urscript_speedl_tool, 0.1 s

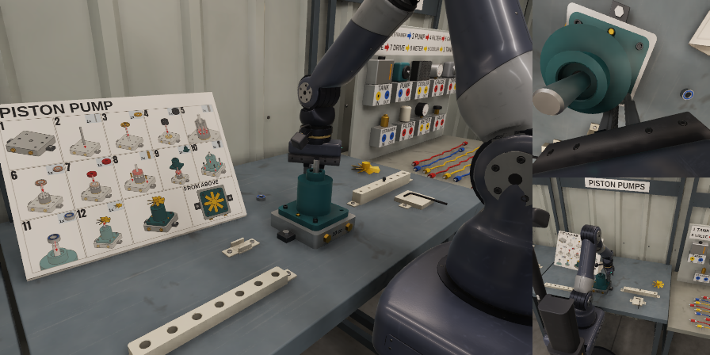R 109 296 719, 0 100 0, -97 0 24, 13. Base. Camera 352, 0 34 94, 100 -1 0

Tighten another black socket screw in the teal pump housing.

speedl(in_tool([0.001, 0.008, -0.003, 0.01, -0.01, -2.02]), a=5)
rq_move(224)
set_base([0.000, 0.000, 0.00])
